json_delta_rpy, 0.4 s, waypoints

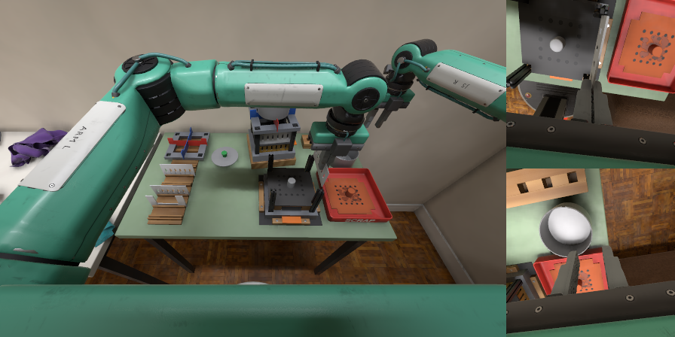R 657 -415 184, 0 0 -100, -1 -100 0, 30. L 451 -189 208, 1 0 -100, -2 -100 0, 1. Base. Head 0 50. Camera 133 -3 576, 64 0 -77, 0 -100 0

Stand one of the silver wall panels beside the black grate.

{"right": {"position": {"x": 0.2, "y": 0.0, "z": -0.1}}, "left": {"position": {"x": -0.2, "y": -0.3, "z": -19.4}, "rotation": {"roll": 0.1, "pitch": -0.4, "yaw": 0.0}, "grip": 0.00}, "base": {"forward": 0.1, "left": -0.1, "turn_left": 0.0}}
